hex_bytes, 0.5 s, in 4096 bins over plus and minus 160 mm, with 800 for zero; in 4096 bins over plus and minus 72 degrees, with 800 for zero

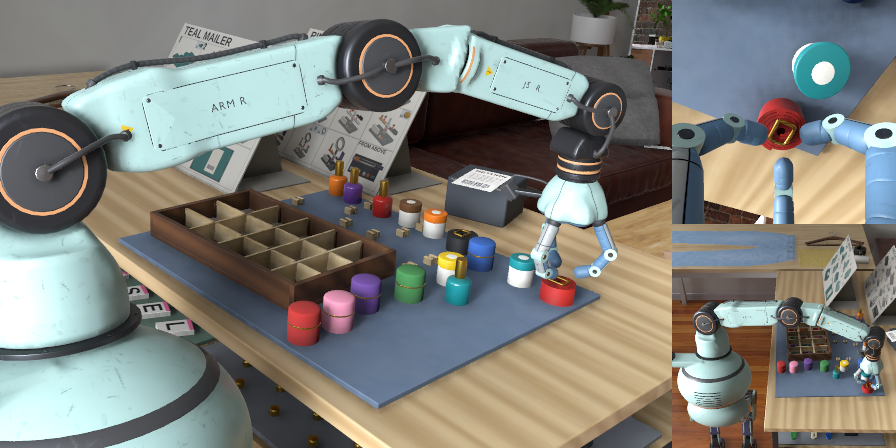R 361 470 1076, 2 100 1, 78 -3 63, 32, tips 0 -24 133, 21 12 133, -21 12 133. Base. Camera 518, 2 36 93, 100 -6 0

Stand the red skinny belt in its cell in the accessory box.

80880E8898087F67C7C4B800800800800800800800800800800800800
